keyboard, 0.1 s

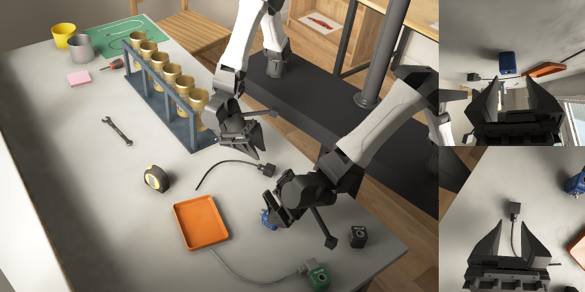R 129 872 878, 36 90 -24, -47 -4 -88, 40. L 160 877 660, -57 70 44, -62 -2 -78, 58. Camera 1696, 1 69 72, 100 -1 0

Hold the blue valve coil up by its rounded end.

R> d1 f9 s2 l1 L> f12 w1 l1 x1
